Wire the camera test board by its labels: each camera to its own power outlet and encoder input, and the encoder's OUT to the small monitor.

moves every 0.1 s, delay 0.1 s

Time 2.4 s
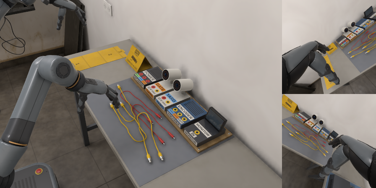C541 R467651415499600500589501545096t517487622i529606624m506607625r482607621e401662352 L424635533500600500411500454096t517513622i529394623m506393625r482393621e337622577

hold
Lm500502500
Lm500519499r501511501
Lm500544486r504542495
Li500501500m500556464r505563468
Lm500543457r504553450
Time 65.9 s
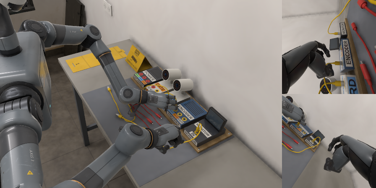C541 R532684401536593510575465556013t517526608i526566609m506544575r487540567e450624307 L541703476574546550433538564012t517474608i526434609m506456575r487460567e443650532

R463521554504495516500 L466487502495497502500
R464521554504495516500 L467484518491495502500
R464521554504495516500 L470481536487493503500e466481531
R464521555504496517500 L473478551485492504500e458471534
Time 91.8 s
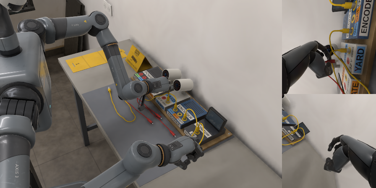C541 R548674378559581502568450554013t517526608i526566609m506544575r487540567e438638304 L535700503524557578406535503000t516467608i524447609m506455564r486457556e454631527

hold
hold
hold
hold
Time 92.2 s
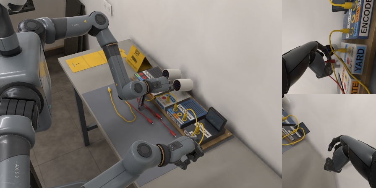C541 R548674378559581502568450554013t517526608i526566609m506544575r487540567e438638304 L535700503524557578406535503000t516467608i524447609m506455564r486457556e454631527

hold
hold
hold
hold
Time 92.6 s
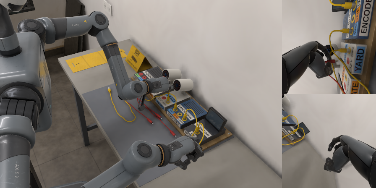C541 R548674378559581502568450554013t517526608i526566609m506544575r487540567e438638304 L535700503524557578406535503000t516467608i524447609m506455564r486457556e454631527

hold
L504501503
L507502504501500500500
L506507503503500499500
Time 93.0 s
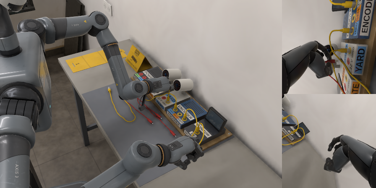C541 R548674378559581502568450554013t517526608i526566609m506544575r487540567e438638304 L536700504524557578406535503000t516467608i524447609m506455564r486457556e454632527

L503512500506500498500
L500515498508500498500
L499515497508500498500
L498512497
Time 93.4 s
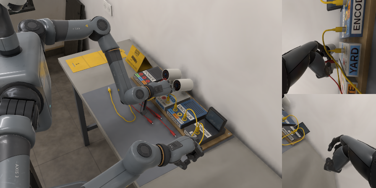C541 R548674378559581502568450554013t517526608i526566609m506544575r487540567e438638304 L537705504525549583407537506000t516467608i524447609m506455564r486457556e456636524

L497508497502500499500t502490496i499508495
L496504496t502489495i499510494
L494502494t503487495i499511493
L494501494t504486494i499513492
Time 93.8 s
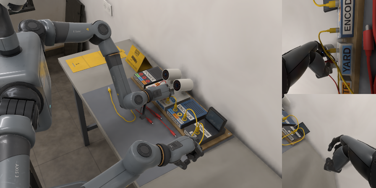C541 R548674378559581502568450554013t517526608i526566609m506544575r487540567e438638304 L536707503526546585408538507000t515467608i524447609m506455564r486457556e457639521

L494501494t504485493i499514491
Lt505484492i499516489e502498497
L499500498
L502499499t505484492
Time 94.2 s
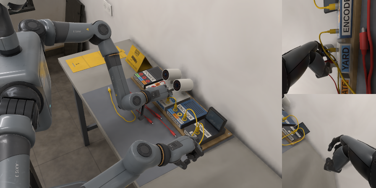C541 R548674378559581502568450554013t517526608i526566609m506544575r487540567e438638304 L534707502525546585408538507000t515466608i524447610m506455564r486457556e457639521

L503500500
L503500501
hold
hold
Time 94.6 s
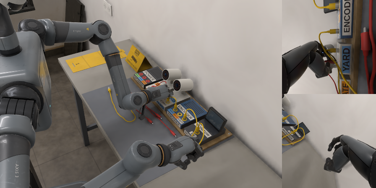C541 R548674378559581502568450554013t517526608i526566609m506544575r487540567e438638304 L535707502525546585408538507000t514465607i524447609m506455564r486457556e457639521

hold
hold
hold
L500499500498500501500
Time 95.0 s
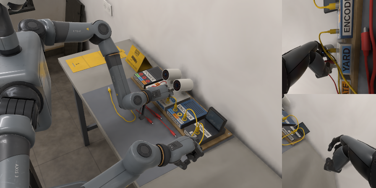C541 R548674378559581502568450554013t517526608i526566609m506544575r487540567e438638304 L535707502526546585408538507000t514465607i524447609m506455564r486457556e457639521

L500499500495501502500
L500500501493501501500
L500502501494501501500t505488494i499512492m500500499
L500503502497500501500t504492497i499508495
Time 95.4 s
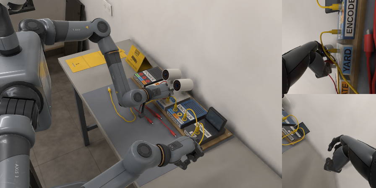C541 R548674378559581502568450554013t517526608i526566609m506544575r487540567e438638304 L535708502526553581407537505000t514465607i524447609m506455564r486457556e456637523

L501504502
L502503503500500500500
L502502503
L501501503
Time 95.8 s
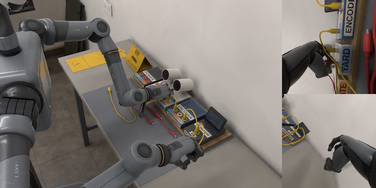C541 R548674378559581502568450554013t517526608i526566609m506544575r487540567e438638304 L535709503525555580407536505000t514466608i524447610m506455563r486457556e455638524

hold
L500501499502500500500
L499502497503500499500
L499502495504499499500
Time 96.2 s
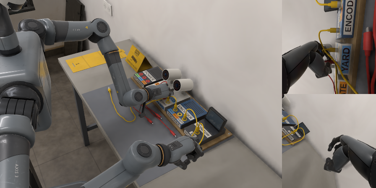C541 R548674378559581502568450554013t517526608i526566609m506544575r487540567e438638304 L536709503525554580407536505000t514466608i524447610m506455563r486457556e455638523

L498503495505499499500t504490496i499510494m500500501
L498503495505500499500t505489495i499511493
L498503495504500500500t505487494i499513492
L498503496t506486493i499514491
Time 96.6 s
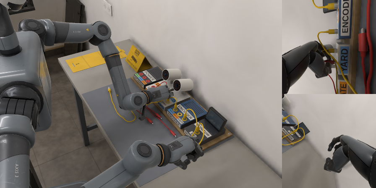C541 R548674378559581502568450554013t517526608i526566609m506544575r487540567e438638304 L535709502525548584408538506000t513465608i524447610m506455563r486457556e457640521

L498503496501500500500t506484492i499515489
L499503497i499516489
hold
hold
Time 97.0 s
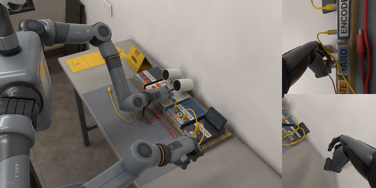C541 R548674378559581502568450554013t517526608i526566609m506544575r487540567e438638304 L535709501525546585408538507000t513465607i524447610m506455564r486457556e457641520

hold
L499501499
L499498499
L499493500499501501500e501492503
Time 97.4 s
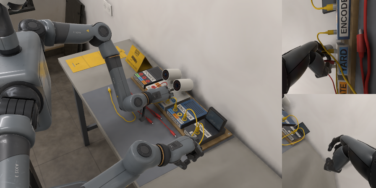C541 R548674378559581502568450554013t517526608i526566609m506544575r487540567e438638304 L535709501525546585408538507000t513465607i524447610m506455564r486457556e457641520

L500486501497501501500
L500482502494501501500
L499481503493501502500t507486493i499514490
L499485504493501502500t506490496i499510494m500500499
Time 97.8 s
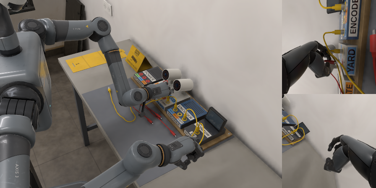C541 R548674378559581502568450554013t517526608i526566609m506544575r487540567e437638304 L535704502525552582407536506000t513465607i524447610m506455564r486457556e456636523

L499490503494500502500t505492497i499509495
Lt505492497
L500498501499500500500
hold
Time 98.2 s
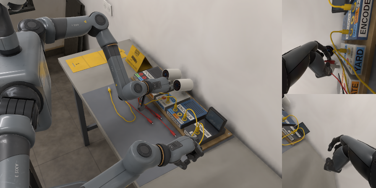C541 R548674378559581502568450554013t517526608i526566609m506544575r487540567e437638304 L535700503525558578406535504000t513465608i524447610m506455563r486457556e454632527

hold
hold
L500506499500500499500
L501512498501499497500
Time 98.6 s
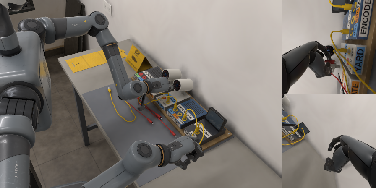C541 R548674378559581502568450554013t517526608i526566609m506544575r487540567e438638304 L535700503525558578407535504000t514466608i524447610m506455563r486457556e453632528

L502517497502499495500e506514488
L502517497502500495500e506513488
L502514498501500497500
L501510501
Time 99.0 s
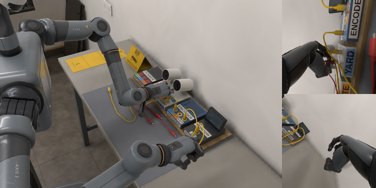C541 R548675378559581502568450554013t517526608i526566609m506544575r487540567e438638304 L536707502528554579409541504000t514466608i524447610m506455563r486457556e455637524

L502506503500500499500
L502503503
L502501503
L501501502
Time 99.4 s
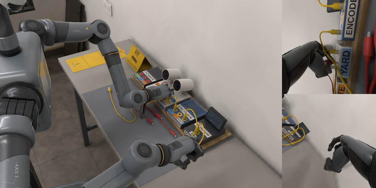C541 R548674378559581502568450554013t517526608i526566609m506544575r487540567e438638304 L536709502528554580409542504000t514466608i524447610m506455563r486457556e456639523

L499502500501500500500
L497502498502499500500
L496502496503499500500t505489495i499511493m500500501
L496503495503500499500t505488494i499512492
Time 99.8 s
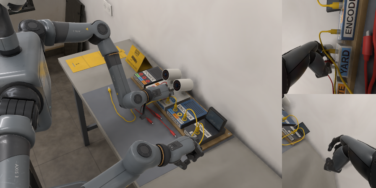C541 R548674378559581502568450554013t517526608i526566609m506544575r487540567e438638304 L536709502528552581409542504000t514466608i524447610m506455563r486457556e456640522

L496503495503500499500t505486493i499513491
L496503496503500500500t506485493i499515490
L496503496t506484491i499516488
L497503497501500501500t506483491i499517488
